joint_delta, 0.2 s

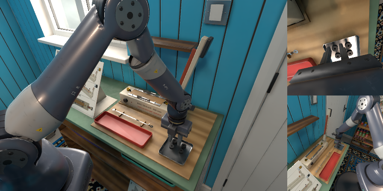R joints 61 58 87 0 35 -28, 282 -406 30, 0 0 -100, -55 -84 0, 28. Torso joints 584. Base. Camera -168 -311 600, 81 4 -59, 1 -100 -6

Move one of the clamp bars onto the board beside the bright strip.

R499493503500504501500
